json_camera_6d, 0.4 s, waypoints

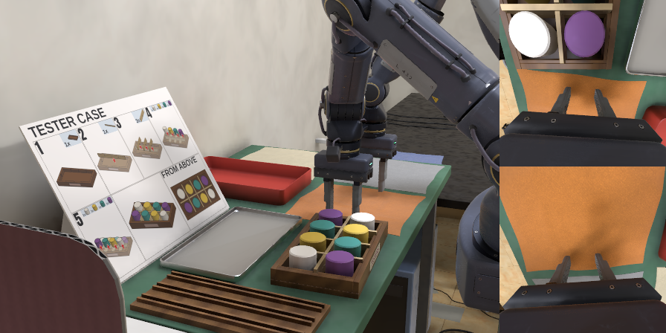R 280 42 1425, 2 96 28, -89 -11 45, 47. L 193 91 1264, 3 96 28, -89 -10 44, 45. Base. Camera 472, -2 -96 -28
{"right": {"position": [0.280, 0.042, 1.425], "rotation": [-0.463, 0.256, -0.848, -0.886, -0.111, 0.450], "gripper": 0.047}, "left": {"position": [0.193, 0.091, 1.264], "rotation": [-0.450, 0.262, -0.854, -0.893, -0.104, 0.439], "gripper": 0.045}, "base": [0.000, 0.000, 0.000]}

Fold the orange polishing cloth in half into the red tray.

{"right": {"position": [0.280, 0.050, 1.427], "rotation": [-0.463, 0.256, -0.849, -0.886, -0.112, 0.450], "gripper": 0.047}, "left": {"position": [0.193, 0.099, 1.267], "rotation": [-0.451, 0.262, -0.853, -0.892, -0.104, 0.439], "gripper": 0.045}, "base": [0.000, 0.000, 0.000]}
